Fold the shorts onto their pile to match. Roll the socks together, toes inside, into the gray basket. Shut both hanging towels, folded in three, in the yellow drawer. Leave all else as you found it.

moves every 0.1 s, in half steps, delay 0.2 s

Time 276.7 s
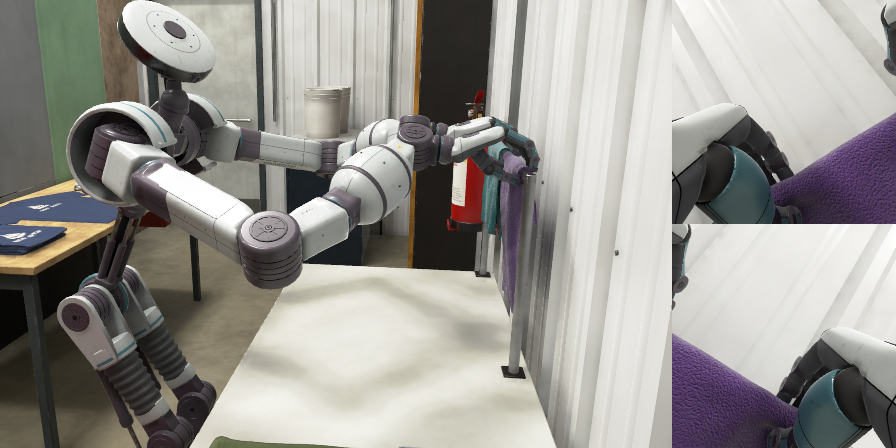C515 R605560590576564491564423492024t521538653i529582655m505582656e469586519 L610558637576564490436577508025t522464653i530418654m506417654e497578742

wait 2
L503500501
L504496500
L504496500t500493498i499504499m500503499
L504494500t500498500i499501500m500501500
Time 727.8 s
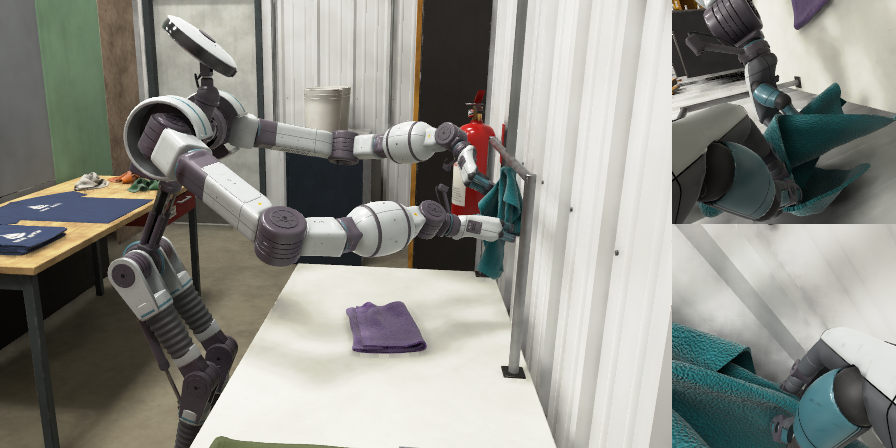C515 R620619675563534570575500433003t524551650i530576655m506574654e466603600 L624595701583547470542481589000t531442652i527426658m507447649e506578809

hold
hold
hold
hold
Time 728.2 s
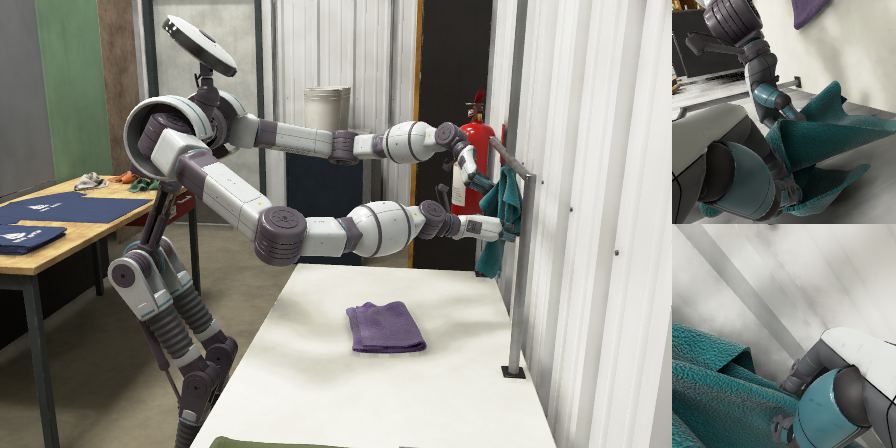C515 R620619675563534570575500433003t524551650i530576655m506574654e466603600 L624595701583547470542481589000t531442652i527426658m507447649e506578809

hold
hold
hold
hold
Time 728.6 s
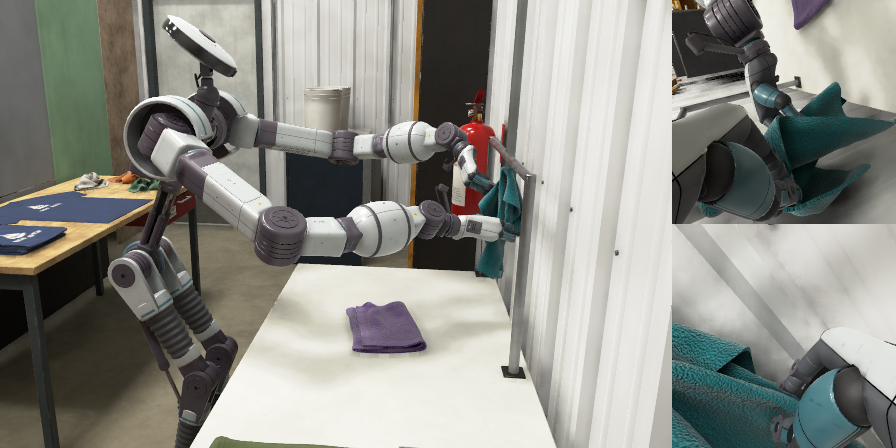C515 R620619675563534570575500433003t524551650i530576655m506574654e466603600 L624595701583547470542481589000t531442652i527426658m507447649e506578809

hold
hold
hold
hold
